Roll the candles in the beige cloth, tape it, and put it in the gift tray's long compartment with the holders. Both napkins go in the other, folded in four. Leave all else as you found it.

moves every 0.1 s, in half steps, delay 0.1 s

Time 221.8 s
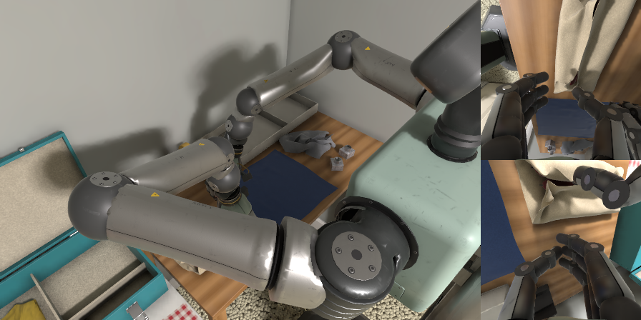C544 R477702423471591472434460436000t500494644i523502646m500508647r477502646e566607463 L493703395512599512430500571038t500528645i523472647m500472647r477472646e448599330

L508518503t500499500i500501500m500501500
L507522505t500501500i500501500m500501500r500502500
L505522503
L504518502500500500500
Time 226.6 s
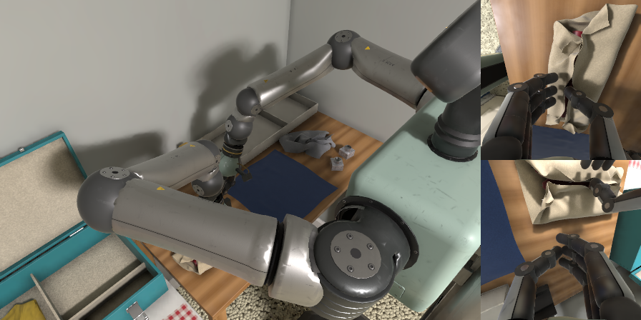C544 R477702423471591472434459436000t500494644i523502646m500508647r477502646e566607463 L480711388508599493431510571009t500514645i523487646m500487646r477486646e449602335

Lt500496500i500504500m500504500r500504500
L501498499500500500500t500496500i500504500m500504500r500504500
Lt500496500i500504500m500504500r500504500
Lt500496500i500504500m500504500r500505500
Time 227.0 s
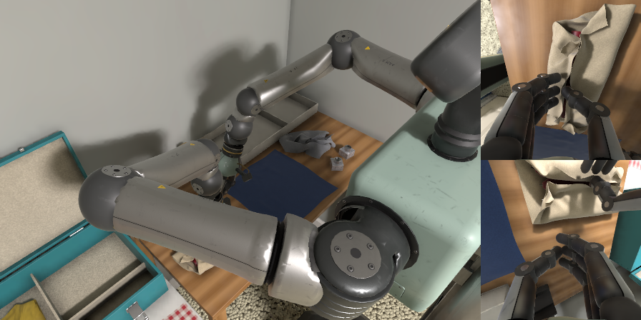C544 R477702423471591472434459437000t500494644i523502646m500508647r477502646e566607463 L479711389508599492431511572000t500510644i523492646m500492646r477491646e449601336

Lt500496500i500504500m500505500r500505500
Lt500495500i500504500m500506500r500505500
Lt500494500i500505500m500507499r500505500
Lt500497499i500501500m500504498r500501500
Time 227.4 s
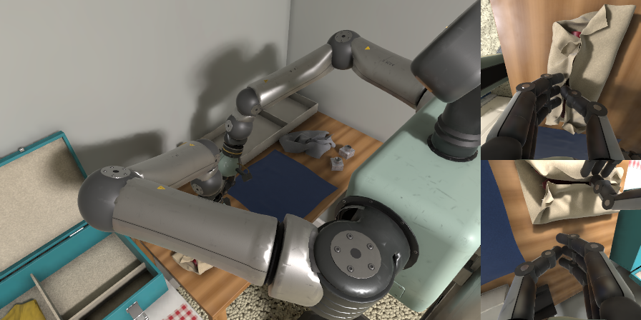C544 R477702423471591472434459436000t500494644i523502646m500508647r477502646e566607463 L479711389508599492431511572000t500508646i523496646m500493648r477496647e449601336

Lt500492497i500503499m500508497r500503499
Lt500487493i500505497m500511495r500505497
Lt500484492i500506497m500513495r500507497
Li500505498
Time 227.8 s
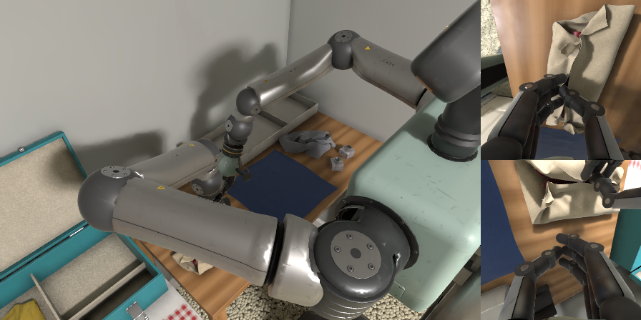C544 R477702423471591472434459436000t500494644i523502646m500508647r477502646e566607463 L479711389508599492431511572000t500505645i523500646m500493648r477500646e449601336

Lt500489494
hold
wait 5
L504496499503500503500
L506492497505500506500
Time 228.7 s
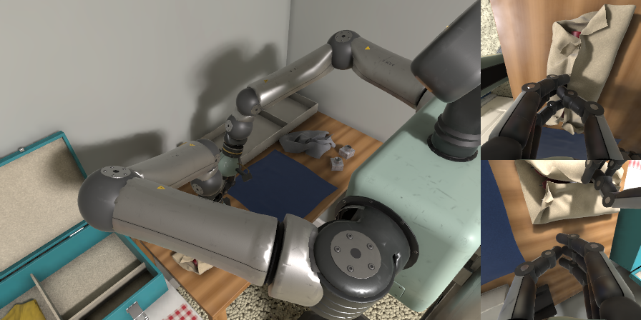C544 R477702423471591472434459436000t500494644i523502646m500508647r477502646e566607463 L479711389508599492431511572000t500502644i523505644m500491650r477505643e449601336

L507488493511500509500
L509486492514500512500
L510486491515500514500e499486487
L509486492512500513500
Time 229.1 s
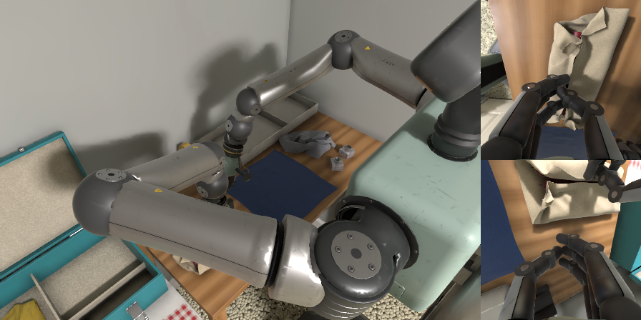C544 R477702423471591472434459437000t500494644i523502646m500508647r477502646e566607463 L480710388503600498431504572000t500502644i523505644m500491650r477505643e448600332

L507488493509500510500
L507492496507500507500
L503496497504500504500t500504501i500491503m500505497r500491503
hold
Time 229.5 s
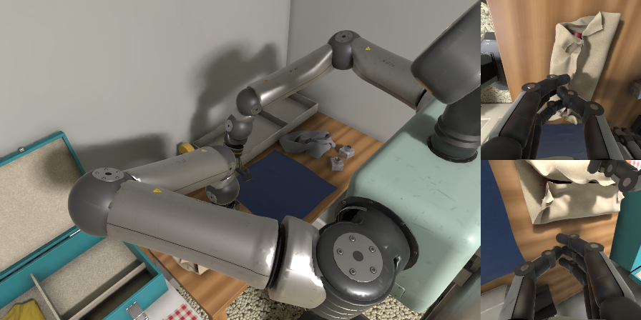C544 R477702423471591472434459437000t500494644i523502646m500508647r477502646e566607463 L482707387493600507431491572000t500502644i523505644m500491650r477505643e448598331

Lr500492503
L503498500t500498499i500498501m500506497r500497501
Lt500498499
hold
hold
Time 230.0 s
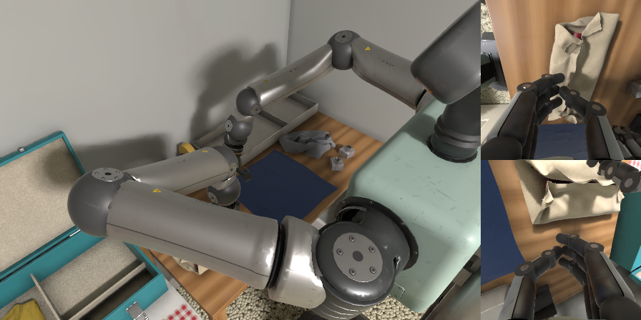C544 R477702423471591472434460436000t500494644i523502646m500508647r477502646e566608463 L482707387493599507431490572000t500506644i523497646m500492648r477497646e448598331

hold
hold
hold
Lm500505498
Lt500499500
hold
hold
Lt500499499m500504498
hold
hold
Lm500505498
hold
Lt500498499
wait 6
Lt500499499
hold
hold
Lr500501499
Lt500499500m500504499r500500499
L500498500499500499500t500503500i500497500m500501499r500497500
L497500503496500496500t500505501i500495500m500498499r500494501
L496500504493500493500t500509501i500491500m500494499r500491501
L494500505492500491500t500505500i500495500m500498499r500495500
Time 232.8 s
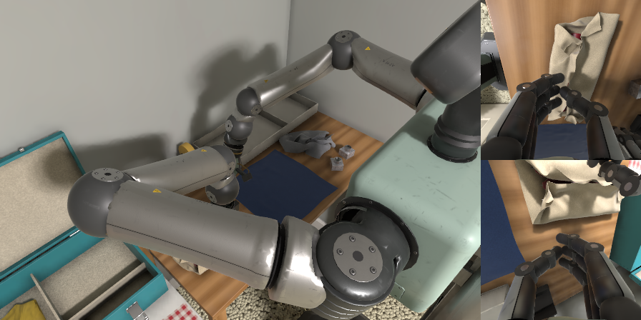C544 R477702423471591472434459436000t500494644i523502646m500508647r477502646e566608463 L481707387494600506431492572000t500508644i523495646m500492648r477495646e448598331

L494500505491500492500t500506500i500494500m500496499r500494500
L494500505492500494500t500503500m500498500r500497500
L494500505493500493500t500505500i500494500m500495500r500494500
L496502504495500494500r500496500
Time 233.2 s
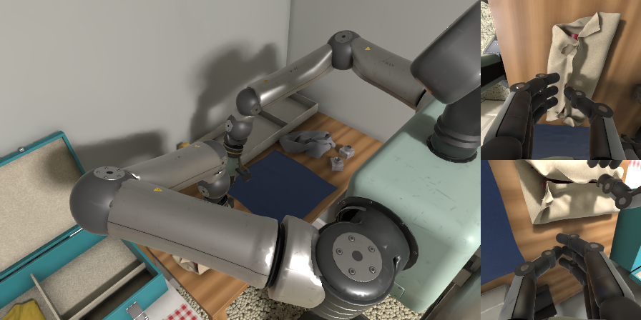C544 R477702423471591472434460437000t500494644i523502646m500508647r477502646e566608463 L479708388500600499431501572009t500514644i523489646m500488646r477488646e448598332

L499504501t500504500i500495500m500496500r500495500
L500506500
L503508500
L503510500
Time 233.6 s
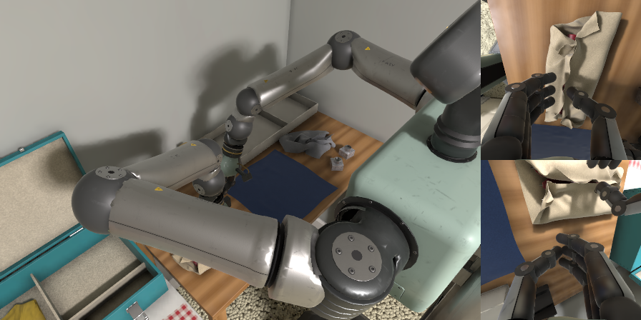C544 R477702423471591472434460436000t500494644i523502646m500508647r477502646e566607463 L478709389503600497431504572017t500518644i523483646m500483647r477483646e448599333

L501512499501500501500
L501510499
L501508499
Lm500501500
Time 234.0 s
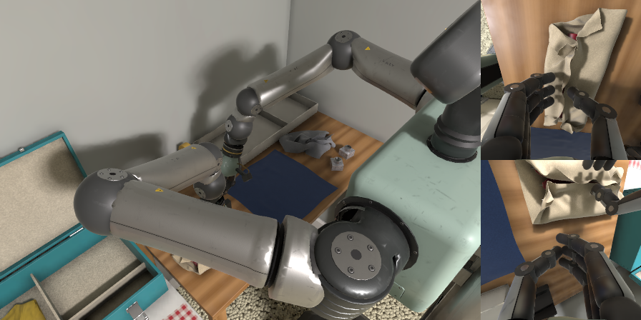C544 R477702423471591472434459436000t500494644i523502646m500508647r477502646e566607463 L478711388503600497431504572018t500519645i523482646m500483647r477483646e448601333

Lt500497499i500501500m500502499r500501500
L504498499t500499500m500502500
L506498497m500501500
L506498495t500498500i500501500m500501500r500501500
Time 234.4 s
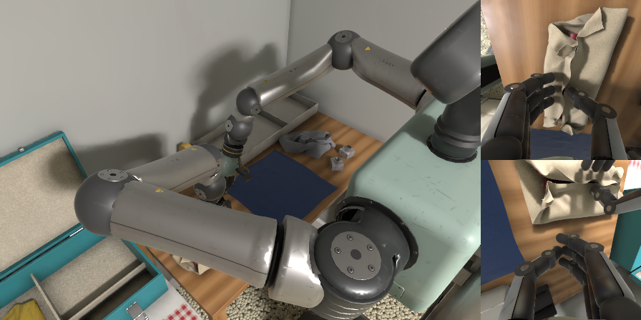C544 R477702423471591472434460436000t500494644i523502646m500508647r477502646e566607463 L478712388503600498431504572017t500518644i523483646m500484646r477483646e448601334

L506498495499500499500t500500501m500501500
L504498496t500497500i500504500m500504500r500504500
L504498496t500496500m500505500
Li500504500r500504500
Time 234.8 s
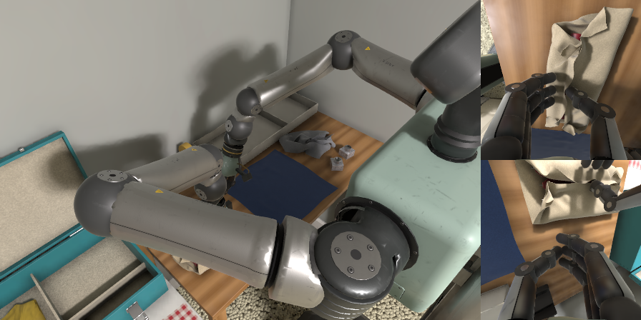C544 R477702423471591472434459436000t500494644i523502646m500508647r477502646e566607463 L479712388503600497431504572014t500517645i523484646m500485646r477484646e448601333

Lt500498500i500501500m500501500r500501500
Lt500497500i500501500m500501500r500501500
Lt500500501m500501500
Lt500500501
Lt500496498i500502499m500503499r500502499
Lt500499500i500501500m500501500r500501500
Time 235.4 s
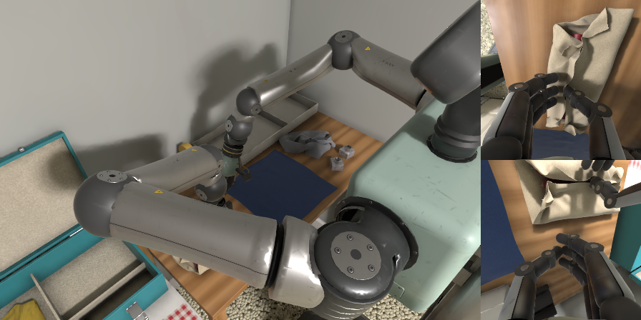C544 R477702423471591472434460436000t500494644i523502646m500508647r477502646e566608463 L479712387503600497431504572004t500512644i523488646m500490646r477488646e448601333

Lt500498499i500499500r500499500
Lt500496499i500501500m500501500r500501500
Lt500492497i500503499m500504499r500503499
Lt500491496i500505498m500505498r500505498
Lt500503502i500500501m500498501r500500501
Lt500505502i500499501r500499501
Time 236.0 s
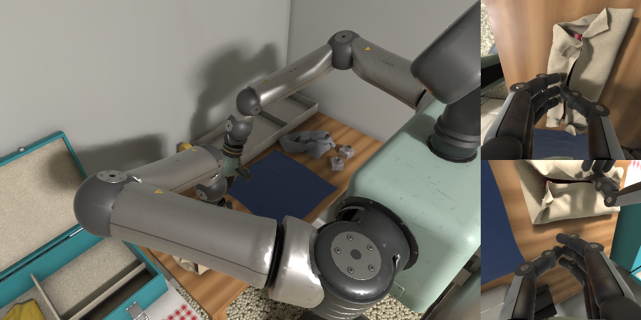C544 R477702423471591472434459436000t500494644i523502646m500508647r477502646e566608463 L479712387503600497431504572000t500507643i523491645m500492646r477491645e448601333

Lt500506503
Lt500503501m500499500
hold
hold
L503498500499500499500t500501500i500499501m500498500r500498501
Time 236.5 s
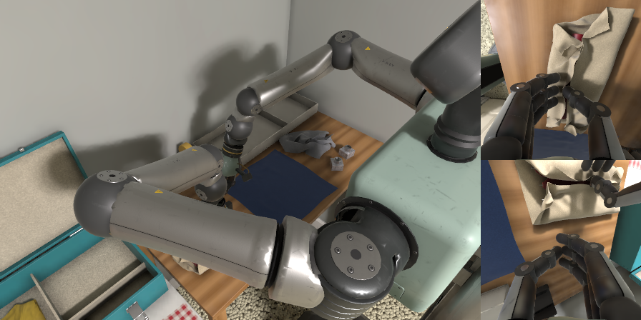C544 R477702423471591472434459436000t500494644i523502646m500508647r477502646e566608463 L479712387503600497431504572004t500512645i523490646m500490647r477490646e448601333

L501496501495500497500t500502500i500498501
L499494501493500495500t500503500i500497500m500497500r500497500
L497492503493500493500t500501500i500499500m500499500r500499500
L494492503492500491500t500504500i500496500m500496500r500496500
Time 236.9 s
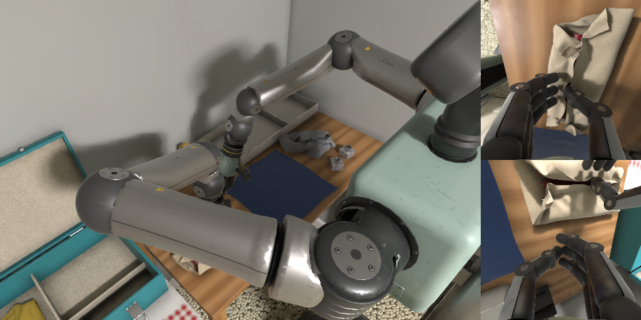C544 R477702423471591472434459437000t500494644i523502646m500508647r477502646e566607463 L479711388506600493431509572008t500514645i523488647m500488647r477488647e448601334

L494492503491500492500t500501500i500499500m500499500r500499500
L496492501492500494500t500505500i500495500m500496500r500496500
L497492500495500494500t500501500i500499500m500499500r500499500
L496496498496498496500t500504500i500496500m500496500r500496500
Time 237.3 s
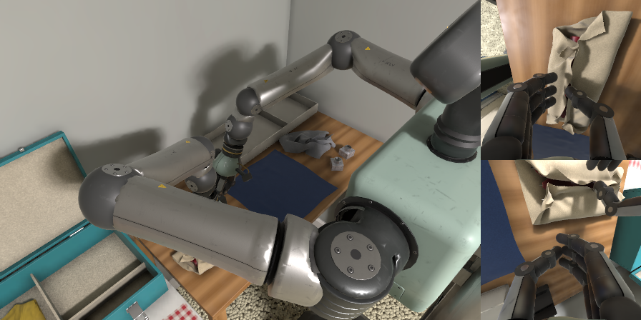C544 R477702423471591472434460436000t500494644i523502646m500508647r477502646e566607463 L478710388512599488432517571012t500516645i523486647m500486647r477486647e449601336

L496498496t500501500i500499500m500499500r500499500
L495500491t500504500i500496500m500496500r500496500
L493500490501500501500t500501500i500499500m500499500r500499500
L491502490503500503500t500503500i500497500m500497500r500497500
